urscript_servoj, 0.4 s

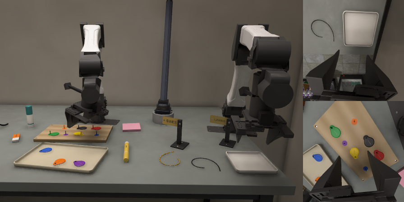R joints 20 -4 126 67 102 -51, 248 -306 63, -8 -26 -96, -95 31 0, 75. L joints 1 29 73 83 91 0, 397 297 106, -7 2 -100, 1 100 2, 75. Camera 1035 118 370, -95 -16 -25, -17 99 1
servoj([0.3459, -0.0664, 2.2023, 1.1755, 1.7844, -0.8909]) # right
rq_move(1) # right
servoj([0.0162, 0.4997, 1.2738, 1.4410, 1.5872, 0.0080]) # left
rq_move(0) # left

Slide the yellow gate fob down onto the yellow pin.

servoj([0.3459, -0.1132, 2.0742, 1.3540, 1.7844, -0.8893]) # right
